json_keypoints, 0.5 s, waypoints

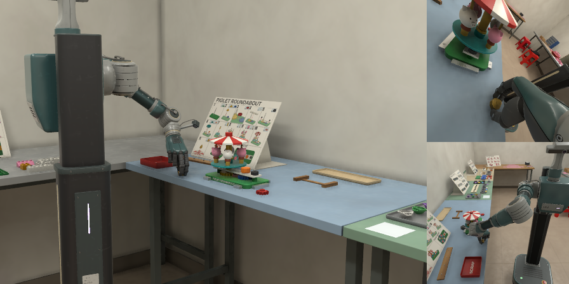R 247 -444 14, 0 -1 -100, -99 13 0, 24, tips 14 29 124, 24 68 125, 6 68 125, -10 43 56, -22 42 51. Base. Camera -1556 307 424, 89 -44 -15, -44 -90 0
{"arm": {"points": [247.7, -443.1, 134.2, 269.2, -446.5, 14.2, 225.7, -441.0, 14.2], "thumb": [13.9, 28.9, 123.6], "index": [24.2, 68.0, 125.1], "middle": [6.0, 67.6, 124.9], "ring": [-9.9, 43.2, 56.1], "little": [-21.9, 41.8, 50.6]}, "base": [0.0, 0.0, 0.000]}

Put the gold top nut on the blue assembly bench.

{"arm": {"points": [248.2, -443.2, 132.2, 286.2, -448.5, 12.2, 210.0, -438.9, 12.2], "thumb": [15.4, 12.3, 124.2], "index": [23.0, 82.5, 125.0], "middle": [6.0, 82.5, 124.8], "ring": [-9.8, 40.4, 64.1], "little": [-21.3, 39.3, 57.9]}, "base": [-0.1, -0.1, 0.000]}
